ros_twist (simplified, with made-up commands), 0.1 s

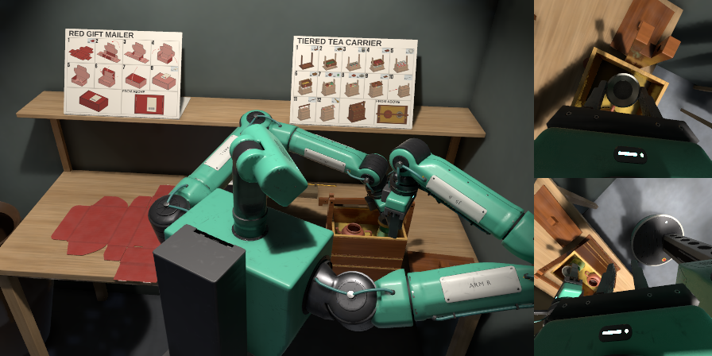R 337 -250 1138, 1 -1 -100, -100 -1 -1, 30. L 552 -179 990, 25 -27 -93, -74 -67 -1, 59. Base. Camera -591 -434 1868, 72 43 -55, 52 -85 1

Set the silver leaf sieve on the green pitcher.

right_twist: {linear: {x: 0.000, y: 0.000, z: 0.000}, angular: {x: 0.00, y: 0.00, z: 0.00}}
right_gripper: {position: 0.030}
left_twist: {linear: {x: 0.001, y: -0.005, z: -0.036}, angular: {x: 0.00, y: 0.01, z: 0.04}}
left_gripper: {position: 0.049}
cmd_vel: {linear: {x: 0.000, y: 0.000}, angular: {z: 0.00}}
